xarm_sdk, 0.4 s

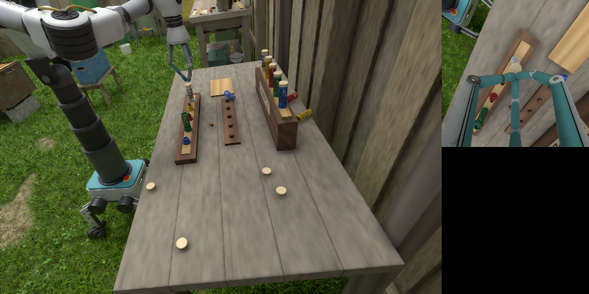R 556 -8 935, 0 0 -100, 99 10 0, 2, tips 0 -5 200, 7 4 199, -7 4 200. Base. Camera 783 -929 1316, -11 77 -63, 99 4 -12
arm.set_servo_cartesian([555.8, -8.0, 934.8, 179.9, -0.2, 95.9])
arm.set_gripper_position(8)
arm.move_thumb(0.0, -5.3, 199.6)
arm.move_index(7.3, 4.2, 199.3)
arm.move_middle(-6.9, 3.9, 199.6)
base.move(0.0, 0.0, 0.0)

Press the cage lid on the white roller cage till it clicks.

arm.set_servo_cartesian([551.1, -1.0, 926.0, 180.0, -0.2, 95.9])
arm.set_gripper_position(0)
arm.move_thumb(0.0, 0.3, 198.6)
arm.move_index(2.3, 1.0, 197.9)
arm.move_middle(-0.9, 1.0, 198.2)
